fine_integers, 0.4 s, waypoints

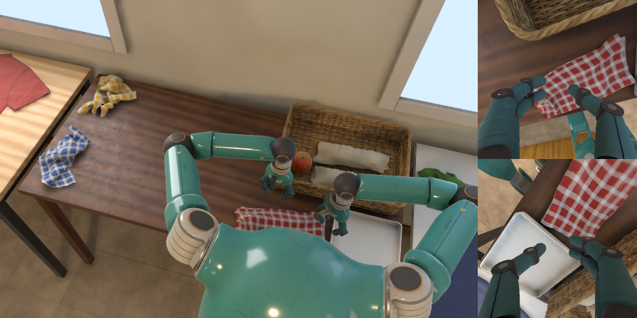R 326 -93 874, 0 0 -100, 70 72 0, 35, tips 0 -27 146, 12 26 147, -12 26 147. L 390 97 879, -1 -1 -100, -36 -93 1, 33, tips 0 26 145, 12 -25 146, -12 -25 146. Base. Camera -325 37 2050, 56 15 -81, 28 -96 2
32619,-9307,87371,11838,29089,-47,3543,0,-2652,14565,1152,2619,14701,-1151,2583,14675,38978,9667,87907,30830,-5687,-63,3339,0,2555,14490,1151,-2518,14595,-1152,-2470,14569,0,0,0

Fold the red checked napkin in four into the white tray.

30246,-8658,85868,4327,31208,114,3584,0,-2685,14591,1152,2649,14726,-1152,2576,14699,39596,2397,86609,31384,-985,-31,3615,0,2719,14584,1152,-2640,14653,-1152,-2595,14628,1,-3,0
